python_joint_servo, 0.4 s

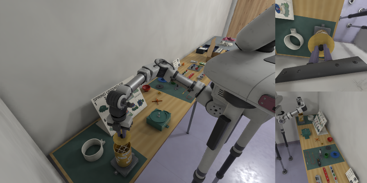R joints -23 110 -88 99 -70 89 -13, 375 490 248, 0 0 -100, -71 -71 0, 16. Torso joints 642. Base. Camera -60 595 814, 74 -35 -57, -45 -89 -4
arm.servo_j([-0.404, 1.918, -1.538, 1.721, -1.226, 1.547, -0.232])
arm.gripper.move(0.016)
torso.move(0.642)
base.move(0.000, 0.000, 0.000)

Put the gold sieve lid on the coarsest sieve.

arm.servo_j([-0.418, 1.911, -1.549, 1.718, -1.235, 1.536, -0.222])
arm.gripper.move(0.000)
